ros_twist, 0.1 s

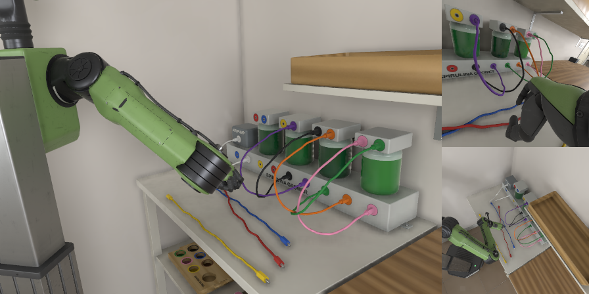R 305 -420 84, 34 -10 -94, -9 -99 7, 15, tips 17 26 107, 17 67 108, 7 44 74, -10 40 66. Base. Camera -635 -637 508, 93 23 -28, 22 -97 -6

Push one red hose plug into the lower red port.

twist: {linear: {x: -0.003, y: 0.000, z: -0.086}, angular: {x: 0.00, y: 0.00, z: 0.00}}
gripper: {position: 0.014}
thumb: {thumb_x: 0.000, thumb_y: 0.000, thumb_z: 0.000}
index: {index_x: 0.000, index_y: 0.000, index_z: 0.000}
middle: {middle_x: 0.000, middle_y: 0.000, middle_z: 0.000}
ring: {ring_x: 0.000, ring_y: 0.000, ring_z: 0.000}
cmd_vel: {linear: {x: 0.000, y: 0.000}, angular: {z: 0.00}}
